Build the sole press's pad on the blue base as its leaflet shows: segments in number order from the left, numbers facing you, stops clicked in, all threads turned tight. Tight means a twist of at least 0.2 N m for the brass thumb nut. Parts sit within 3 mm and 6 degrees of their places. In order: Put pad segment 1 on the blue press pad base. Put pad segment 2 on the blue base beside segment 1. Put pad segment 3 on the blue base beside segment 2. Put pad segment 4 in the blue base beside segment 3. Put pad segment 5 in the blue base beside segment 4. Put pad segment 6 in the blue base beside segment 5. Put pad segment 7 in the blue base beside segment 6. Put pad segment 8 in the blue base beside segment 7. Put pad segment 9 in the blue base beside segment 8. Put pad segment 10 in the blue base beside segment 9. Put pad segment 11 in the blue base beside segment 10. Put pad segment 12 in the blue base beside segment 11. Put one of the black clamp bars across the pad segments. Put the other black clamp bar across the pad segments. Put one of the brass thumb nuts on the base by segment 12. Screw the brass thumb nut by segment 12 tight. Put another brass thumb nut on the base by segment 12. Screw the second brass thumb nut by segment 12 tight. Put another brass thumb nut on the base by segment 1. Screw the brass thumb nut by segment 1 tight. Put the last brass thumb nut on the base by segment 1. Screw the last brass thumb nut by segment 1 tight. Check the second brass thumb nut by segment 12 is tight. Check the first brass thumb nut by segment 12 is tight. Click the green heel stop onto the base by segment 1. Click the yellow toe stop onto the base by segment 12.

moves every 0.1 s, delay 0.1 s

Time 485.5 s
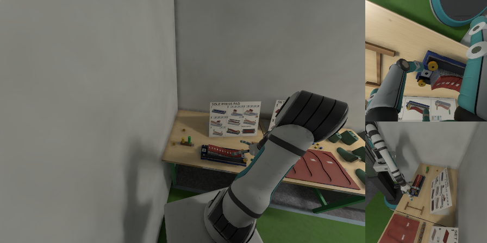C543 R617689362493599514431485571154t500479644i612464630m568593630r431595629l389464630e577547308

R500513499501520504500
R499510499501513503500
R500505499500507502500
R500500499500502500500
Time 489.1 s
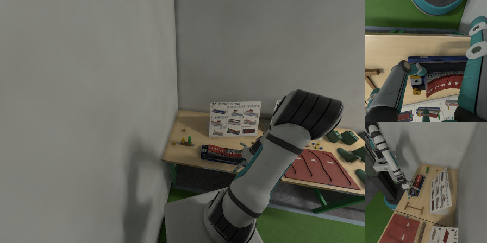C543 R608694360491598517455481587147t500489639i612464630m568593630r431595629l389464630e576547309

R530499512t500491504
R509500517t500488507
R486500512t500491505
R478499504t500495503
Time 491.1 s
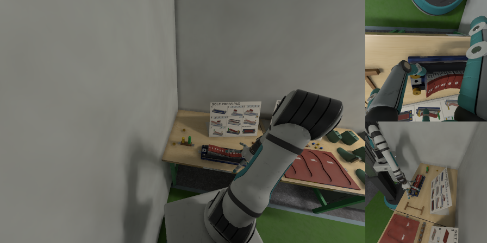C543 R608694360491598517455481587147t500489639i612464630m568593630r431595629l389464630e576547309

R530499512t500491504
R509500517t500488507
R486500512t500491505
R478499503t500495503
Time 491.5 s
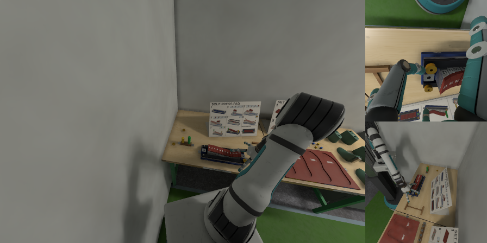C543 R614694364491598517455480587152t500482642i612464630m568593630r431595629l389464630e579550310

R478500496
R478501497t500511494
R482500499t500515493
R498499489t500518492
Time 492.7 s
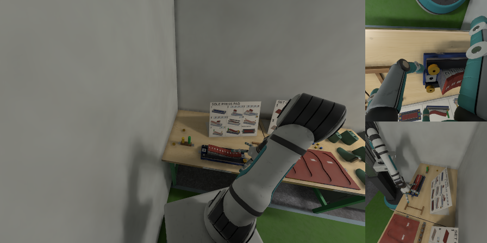C543 R617694362491598517455480587153t500480644i612464630m568593630r431595629l389464630e580550310

hold
R489499504t500500499
R480498508
R480498504
R482499497t500507496
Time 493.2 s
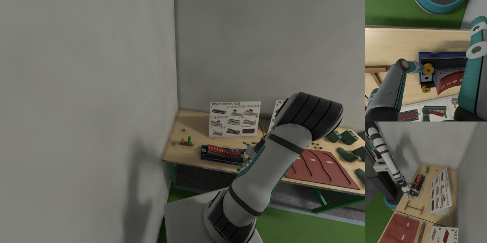C543 R613694364491598517454480587156t500476645i612464630m568593630r431595629l389464630e578549311

R479501497t500515493
R482500499t500520491
R498499490t500522489
R515499481t500515490
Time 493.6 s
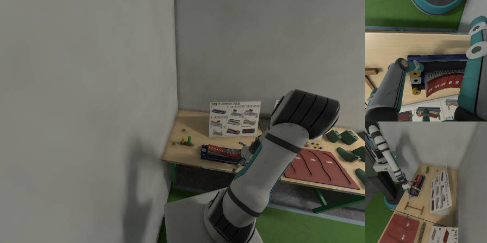C543 R606694363491598517455481587152t500482642i612464630m568593630r431595629l389464630e575547310

R527500493t500497502
R530500512t500488507
R509500517t500486509
R486499512t500490506
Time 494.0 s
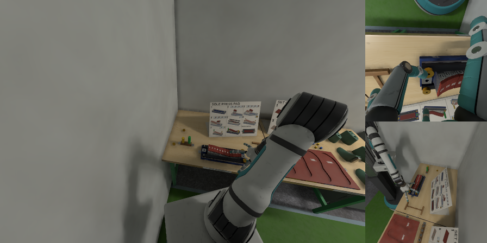C543 R616694362491598518455480587147t500489639i612464630m568593630r431595629l389464630e580549310

R479498503
R478500496t500501500
R478502497t500511494
R482501499t500516493
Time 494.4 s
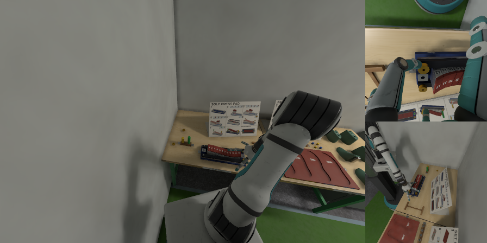C543 R610694364491598517454481587158t500471648i612464630m568593630r431595629l389464630e576548311

R498500489t500518492
R514499480t500516491
R527499493t500502498
R530499512t500493503
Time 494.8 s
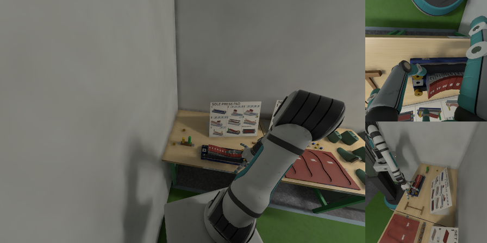C543 R609694359491598517455480587147t500489639i612464630m568593630r431595629l389464630e577547308

R509500517t500489506
R486500512t500491505
R478499504t500495503
R478500496
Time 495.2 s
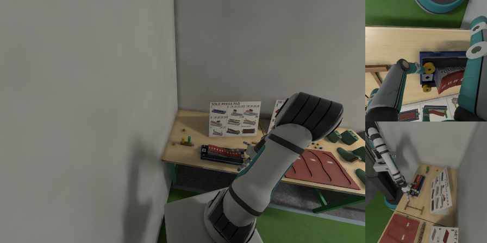C543 R614694364491598518454480587154t500479643i612464630m568593630r431595629l389464630e578549311

R477502496t500511495
R482501498t500518492
R498500489t500521491
R514499481t500517490
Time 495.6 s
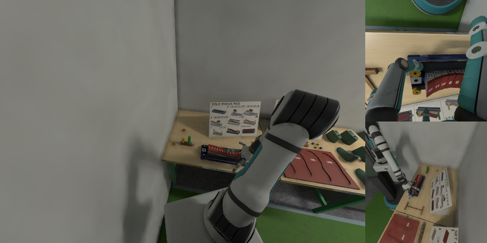C543 R606694363491598517455481587153t500480643i612464630m568593630r431595629l389464630e575547311

R527499493t500500499
R530499512t500490505
R509500517t500487507
R485500512t500491505
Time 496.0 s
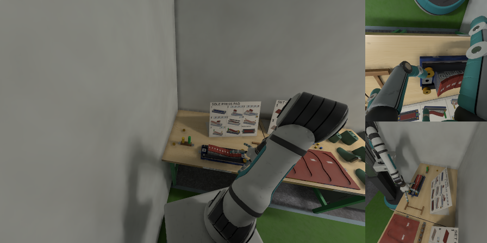C543 R616694361491598518455480587147t500489639i612464630m568593630r431595629l389464630e580549310

R478499504t500495503
R479500496
R477502496t500512494
R481501498t500518492
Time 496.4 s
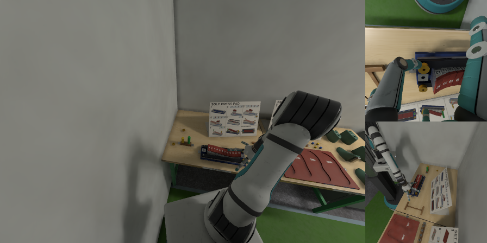C543 R610694364491598517454481587158t500471647i612464630m568593630r431595629l389464630e576548311

R498500490t500520491
R514499481t500515491
R527499492t500499500
R530499511t500491505
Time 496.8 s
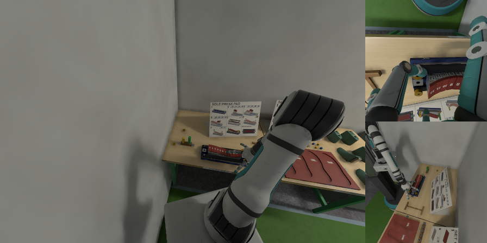C543 R609694359491598517455480587146t500491638i612464630m568593630r431595629l389464630e577547308

R509500517t500488507
R486500513t500491505
R478499504
R479500496t500501499
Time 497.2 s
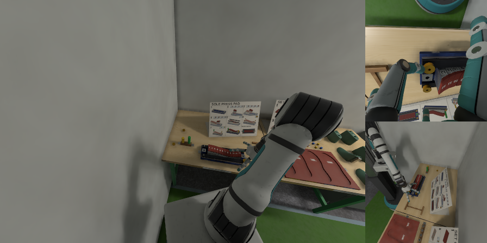C543 R614694364491598517454480587154t500478644i612464630m568593630r431595629l389464630e578549311

R478501496t500512494
R482500499t500517492
R497499490t500521491
R514499481t500518490
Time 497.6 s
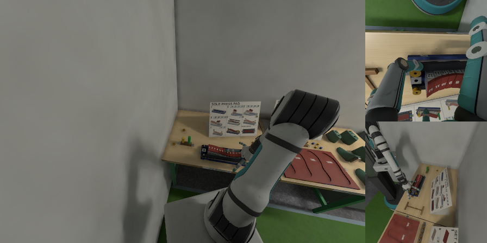C543 R606694363491598517455481587154t500479643i612464630m568593630r431595629l389464630e575547311

R527500492t500501499
R530500511t500491505
R509500517t500487507
R486500513t500490506
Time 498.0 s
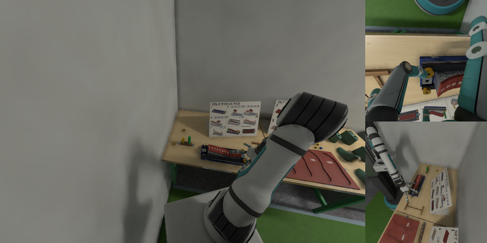C543 R616694361491598518455480587147t500489638i612464630m568593630r431595629l389464630e580549310

R478499504t500494503
R478500496
R478501496t500511494
R482500498t500517493
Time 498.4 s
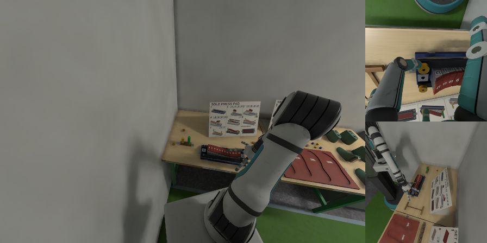C543 R610694364491598517454481587158t500470647i612464630m568593630r431595629l389464630e576548311

R497500489t500520491
R514499481t500517490
R526499493t500502498
R529499511t500492504
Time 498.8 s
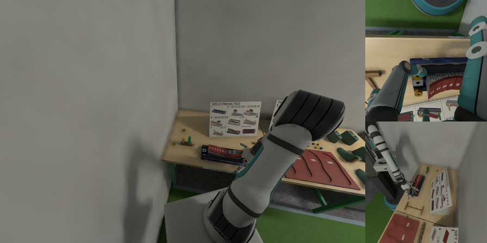C543 R609694359491598517455480587146t500491638i612464630m568593630r431595629l389464630e577547308

R518501512t500488507
R506500504t500491506
Rt500494503
Rt500497502
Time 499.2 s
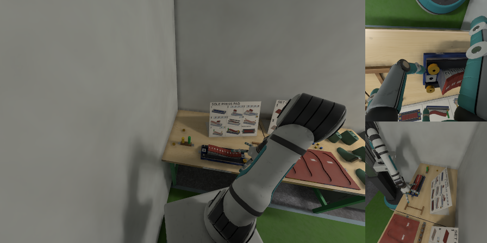C543 R617694362491598517455480587152t500482643i612464630m568593630r431595629l389464630e580550310

hold
hold
R489499504
R480499508t500501499
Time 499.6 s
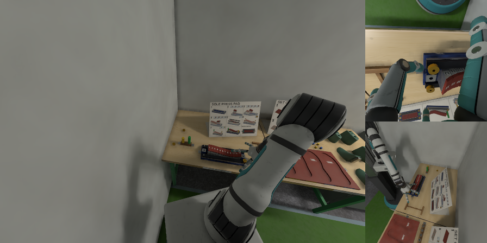C543 R617694362491598517455480587154t500479645i612464630m568593630r431595629l389464630e580550310

R479499504
R481500497t500506496
R479501497t500513494
R483500499t500518492
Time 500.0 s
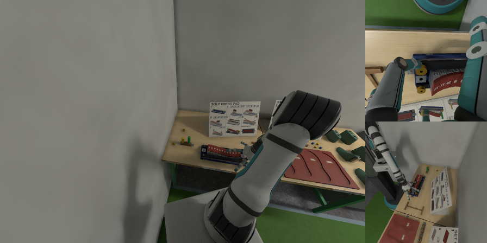C543 R608694363491598517454481587158t500472646i612464630m568593630r431595629l389464630e576548311

R499500490t500520490
R515500481t500514491
R527499493t500498501
R530499512t500490506
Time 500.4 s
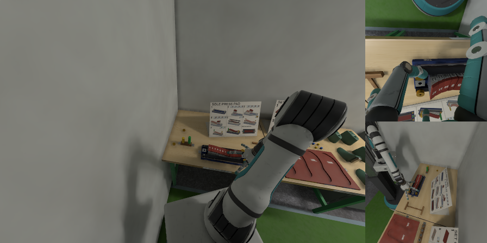C543 R611694358491598518455480587144t500493635i612464630m568593630r431595629l389464630e577547308

R509500517t500488508
R486500512t500491505
R478499503t500495503
R479500496t500501499
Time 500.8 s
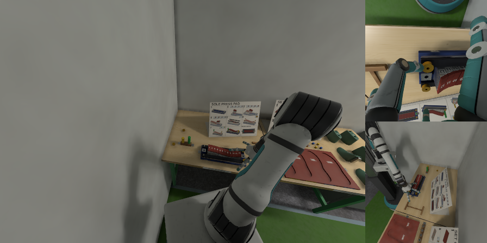C543 R613694364491598517454481587157t500474646i612464630m568593630r431595629l389464630e578549311

R478501497t500511494
R482501499t500516493
R498500490t500520491
R514499481t500517490
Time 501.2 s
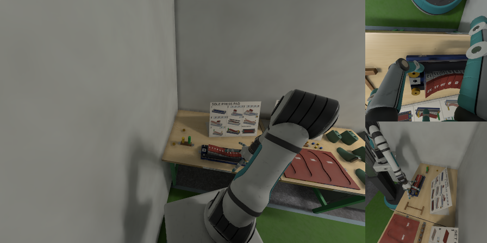C543 R606694362491598517454481587151t500483642i612464630m568593630r431595629l389464630e575547310

R527499492t500501499
R530499511t500491504
R509500517t500488507
R485500513t500491505
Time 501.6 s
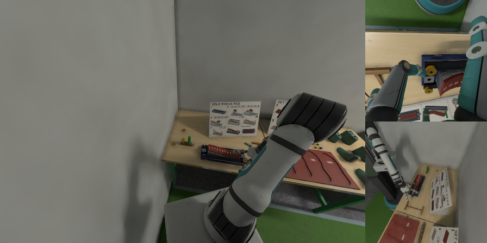C543 R616694362491598518455480587149t500486640i612464630m568593630r431595629l389464630e579549310

R478499504t500495503
R478500496
R477502496t500511495
R481501498t500519492
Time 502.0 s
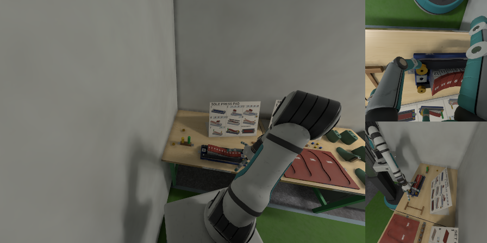C543 R609694363491598517454481587158t500471647i612464630m568593630r431595629l389464630e576548311

R497500489t500523490
R514499481t500517490
R527500493t500499500
R530500512t500489505
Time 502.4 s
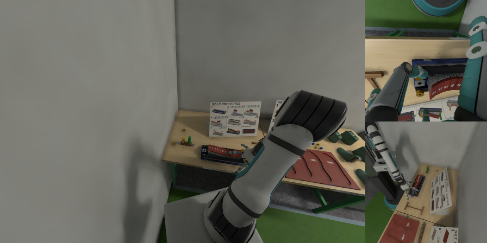C543 R610694358491598518455480587144t500494636i612464630m568593630r431595629l389464630e577547308

R510500517t500487507
R486499512t500491505
R478499503t500495503
R478500496
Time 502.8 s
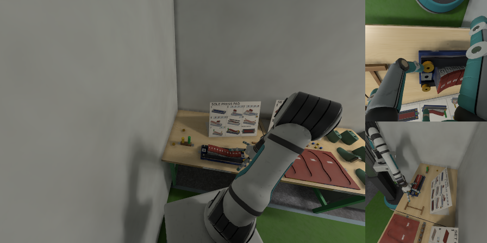C543 R613694365492598518454481587156t500476645i612464630m568593630r431595629l389464630e578549311

R476502496t500510495
R481501499t500517493
R498500490t500520491
R514499480t500515491
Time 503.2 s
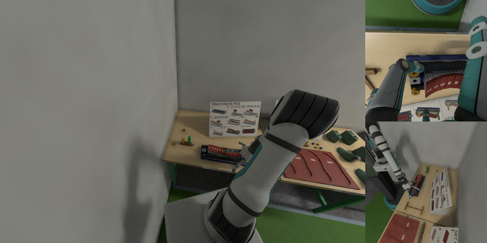C543 R606694363491598517454481587151t500483642i612464630m568593630r431595629l389464630e575547310

R527500492t500500499
R530500512t500491504
R509500518t500488507
R486499512t500492505
